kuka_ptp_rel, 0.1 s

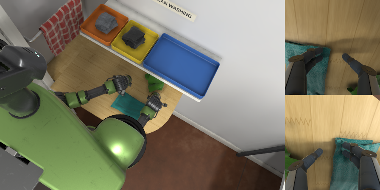R joints 3 -8 101 10 -54 164, 477 -229 28, 0 0 -100, -99 -17 0, 50, tips 0 -34 146, 12 33 147, -12 33 147. L joints -36 4 88 -27 -61 -136, 483 -17 29, 0 0 -100, 100 3 0, 49, tips 0 34 146, 12 -33 147, -12 -33 147. Torso joints 708. Base. Camera 15 -260 1284, 37 9 -93, 50 -86 11

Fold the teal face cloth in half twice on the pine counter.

R: PTP_REL {A1 -0.01, A2 0.14, A3 0.12, A4 -0.04, A5 -0.25, A6 0.07}
R: GRIP(48.3)
R: SET_thumb({thumb_x 0.0, thumb_y 2.6, thumb_z 0.0})
R: SET_index({index_x 0.0, index_y -1.3, index_z 0.0})
R: SET_middle({middle_x 0.0, middle_y -2.0, middle_z 0.0})
L: PTP_REL {A1 0.04, A2 0.14, A3 0.11, A4 0.08, A5 -0.21, A6 -0.17}
L: GRIP(47.5)
L: SET_thumb({thumb_x 0.0, thumb_y -2.6, thumb_z 0.0})
L: SET_index({index_x 0.0, index_y 2.7, index_z 0.0})
L: SET_middle({middle_x 0.0, middle_y 2.2, middle_z 0.0})
